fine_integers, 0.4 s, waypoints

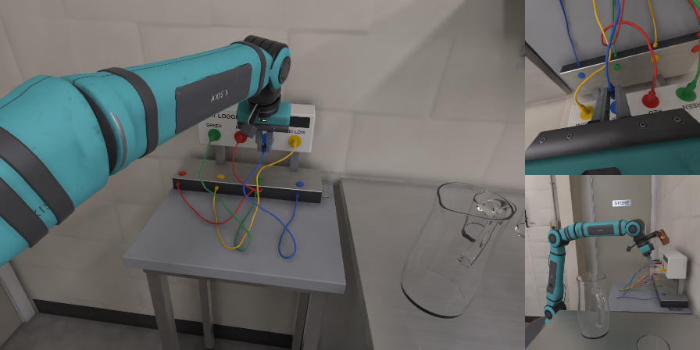R 826 66 1069, 38 15 -91, -37 93 0, 11. Camera 228 -247 1374, 77 40 -50, 48 -88 3
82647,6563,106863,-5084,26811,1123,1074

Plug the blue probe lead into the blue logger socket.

84455,7299,106951,-5082,26815,1124,0
